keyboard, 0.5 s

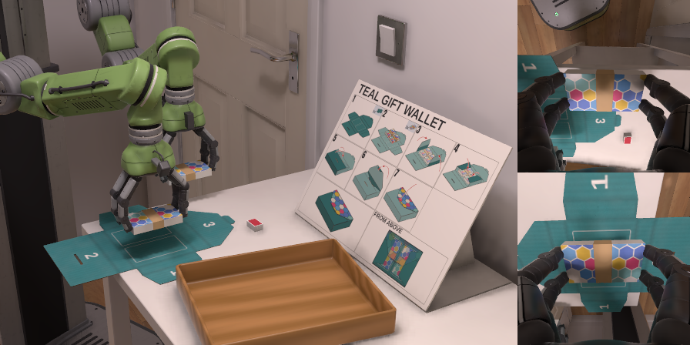R -205 670 1325, 0 100 1, -87 1 -50, 93, tips 18 -55 147, 18 54 147, -18 54 147, -18 -55 147. L -162 668 1536, 1 100 0, 87 -1 49, 93, tips 18 56 147, 18 -53 147, -18 -53 147, -18 56 147. Base. Camera 747, 0 41 91, 100 1 0

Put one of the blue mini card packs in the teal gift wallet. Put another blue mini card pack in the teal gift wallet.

R> d2 w2 x15 L> d2 w2 x15
